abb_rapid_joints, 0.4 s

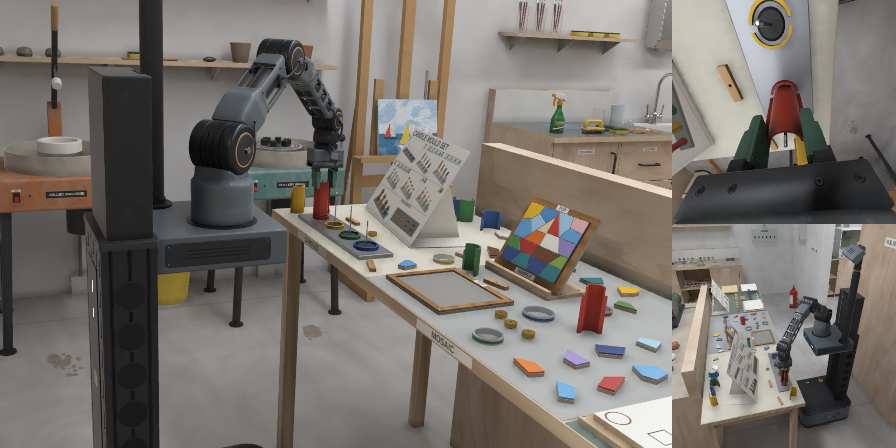R joints -41 48 79 0 53 131, 472 361 970, 0 0 -100, -100 0 0, 37. Torso joints 583. Base. Camera -400 -1548 1426, 42 87 -27, 91 -42 5
MoveAbsJ [-41.2,47.9,78.7,0.1,53.5,131.4], vmax, fine, tool0;
g_MoveTo 37.4;
Set_torso [582.9];
Set_base [0.0,0.0,0.0];

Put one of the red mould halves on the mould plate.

MoveAbsJ [-41.0,48.7,79.1,0.1,52.3,131.2], vmax, fine, tool0;
g_MoveTo 26.0;
